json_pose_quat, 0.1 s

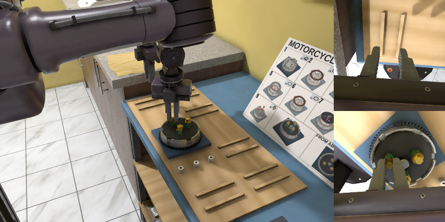R 467 16 89, 0 0 -100, 81 -58 0, 11. L 480 242 121, 0 0 -100, 0 -100 0, 30. Base. Camera 178 -635 580, 32 77 -55, 91 -40 -4
{"right": {"position": [0.467, 0.016, 0.089], "rotation": [0.002, 0.889, 0.458, 0.001], "gripper": 0.011}, "left": {"position": [0.480, 0.242, 0.121], "rotation": [0.002, 1.000, -0.002, -0.001], "gripper": 0.030}, "base": [0.000, 0.000, 0.000]}

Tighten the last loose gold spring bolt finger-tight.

{"right": {"position": [0.467, 0.017, 0.088], "rotation": [-0.002, 0.974, 0.224, 0.002], "gripper": 0.000}}
